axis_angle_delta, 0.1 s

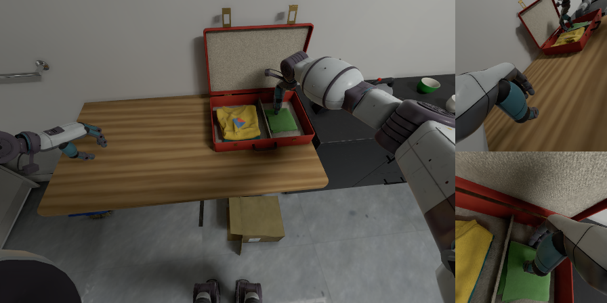R 825 -244 51, -36 7 -93, 91 -21 -37, 45, tips 22 25 153, 30 90 155, 6 91 154. L 506 480 153, 17 -10 -98, -86 47 -20, 35, tips 21 -30 153, 30 -85 155, 6 -86 154. Base. Head 0 56. Camera 111 0 728, 56 0 -83, 0 -100 0

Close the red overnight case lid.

right position: 0.1 -0.1 0.6; rotation: -0.03 -0.92 0.39 1.5; thumb: 0.0 0.0 0.0; index: 0.0 0.0 0.0; middle: 0.0 0.0 0.0
left position: 0.0 0.0 0.0; gripper: 3.5; thumb: 0.0 0.0 0.0; index: 0.1 0.0 0.0
base: 0.0 0.0 0.0
